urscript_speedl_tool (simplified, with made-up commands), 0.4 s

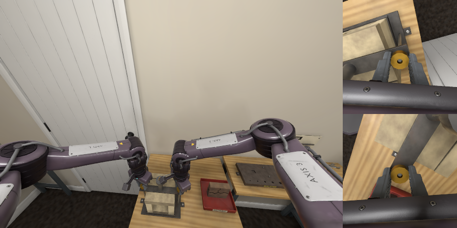R 42 642 313, 0 100 1, -47 0 88, 28. L -153 640 329, 0 100 -1, -89 0 45, 28. Base. Camera 820, 0 51 86, 100 0 0

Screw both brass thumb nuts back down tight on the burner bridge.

right: speedl(in_tool([0.000, 0.001, 0.000, 0.00, 0.00, 2.25]), a=5)
right: rq_move(221)
left: speedl(in_tool([-0.001, -0.001, 0.001, 0.00, -0.01, 2.25]), a=5)
left: rq_move(221)
set_base([0.000, 0.000, 0.000])
